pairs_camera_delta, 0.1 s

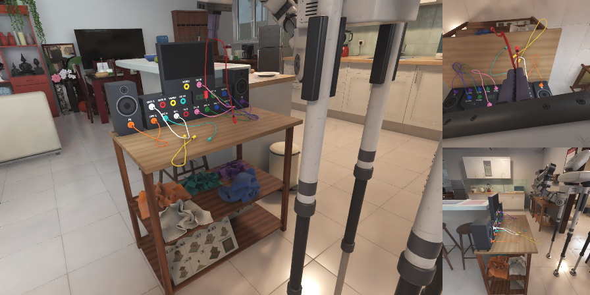R -29 -376 832, -11 85 52, -71 30 -64, 3. Base. Camera 1209, -5 -92 -39

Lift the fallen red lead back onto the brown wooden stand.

position x=+0 y=+0 z=+0 grip=+1 | base forward=+0 left=+0 turn_left=+0.0
